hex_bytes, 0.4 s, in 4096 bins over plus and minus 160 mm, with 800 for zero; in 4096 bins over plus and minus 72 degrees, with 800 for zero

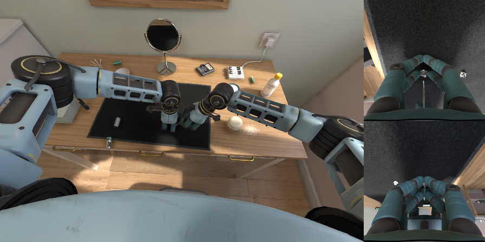R 17 561 312, -49 87 5, -10 0 -99, 0, tips 19 -7 131, 19 6 130, -19 8 131, -19 -8 131. L -55 598 319, -7 100 0, 10 0 100, 0, tips 19 4 132, 19 -8 133, -19 -16 131, -19 16 131. Base. Head 6 60. Camera 618, 0 87 49, 100 0 0

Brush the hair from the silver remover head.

A187FC498803814800FFF800800800800800800800800800800800800800800800800800800C1D80095481F8006BE82B8007538198008B881E800800800800800
